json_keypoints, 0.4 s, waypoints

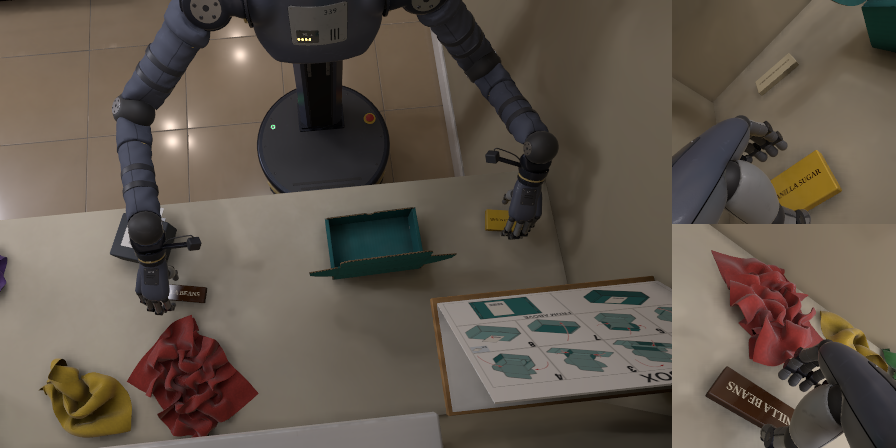R 625 -414 53, 4 -1 -100, 98 -18 4, 53, tips 15 13 124, 21 81 125, 4 81 125, -12 81 122, -27 83 109. L 517 436 51, 4 -1 -100, -98 17 -4, 71, tips 15 -4 124, 21 -89 125, 4 -90 125, -12 -90 122, -27 -90 109. Base. Camera 801 -30 1279, -24 2 -97, 10 100 0
{"right": {"points": [620.7, -413.7, 172.6, 589.6, -407.8, 51.2, 661.4, -421.0, 54.2], "thumb": [15.1, 12.7, 124.2], "index": [21.1, 80.6, 125.1], "middle": [4.0, 81.0, 125.1], "ring": [-12.3, 81.2, 121.6], "little": [-27.2, 83.0, 109.4]}, "left": {"points": [512.8, 436.7, 171.4, 472.4, 443.4, 49.8, 561.6, 427.9, 53.1], "thumb": [14.7, -3.9, 124.4], "index": [20.7, -89.4, 125.1], "middle": [3.8, -89.9, 125.3], "ring": [-12.4, -90.3, 121.9], "little": [-27.4, -90.3, 108.8]}, "base": [0.0, 0.0, 0.000]}

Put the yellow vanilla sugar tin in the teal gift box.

{"right": {"points": [620.5, -413.3, 172.4, 589.3, -407.4, 51.0, 661.1, -420.5, 53.9], "thumb": [15.1, 13.1, 124.2], "index": [21.1, 80.7, 125.1], "middle": [4.1, 81.1, 125.0], "ring": [-12.3, 80.9, 121.6], "little": [-27.1, 83.0, 109.4]}, "left": {"points": [511.0, 437.0, 135.5, 470.6, 443.5, 13.9, 560.0, 428.7, 17.3], "thumb": [14.8, -4.3, 124.3], "index": [20.6, -89.2, 125.0], "middle": [3.9, -89.5, 125.3], "ring": [-12.3, -90.4, 121.9], "little": [-27.4, -91.3, 108.6]}}
